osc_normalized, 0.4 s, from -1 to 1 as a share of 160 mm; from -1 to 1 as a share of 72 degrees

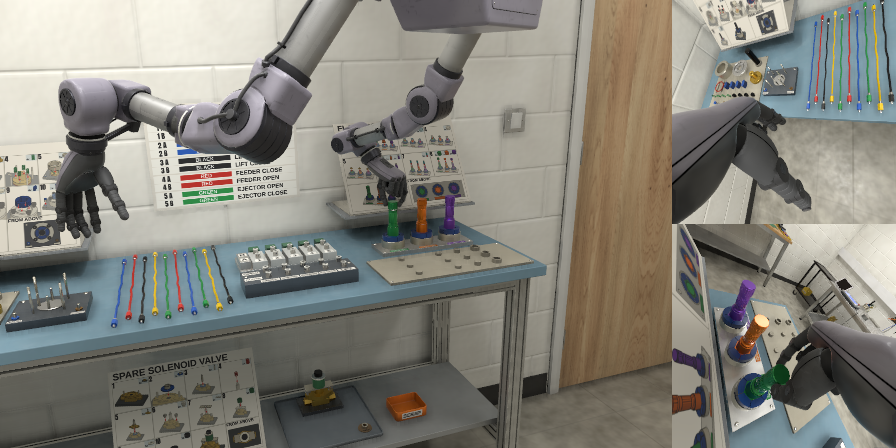R 401 -386 1009, 0 1 -100, -98 -18 0, 14, tips 14 27 124, 22 66 125, 5 45 63, -12 43 56, -28 40 51. L 492 451 1140, -37 -5 -93, -93 -7 37, 96, tips 15 12 123, 26 -105 124, 5 -106 125, -16 -106 122, -40 -102 103. Base. Camera -441 945 1402, 60 -75 -28, -79 -61 -3

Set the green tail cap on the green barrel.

[-0.006, -0.003, 0.000, -0.001, 0.000, 0.111, 0.67, -0.012, -0.048, 0.008, 0.003, 0.041, 0.006, 0.000, 0.000, 0.000, 0.000, 0.000, 0.000, 0.000, 0.000, 0.000, 0.000, 0.000, 0.000, 0.000, 0.000, 0.000, -1.00, 0.000, 0.000, 0.000, 0.000, 0.000, 0.000, 0.000, 0.000, 0.000, 0.000, 0.000, 0.000, 0.000, 0.000, 0.000, 0.000, 0.000, 0.000]
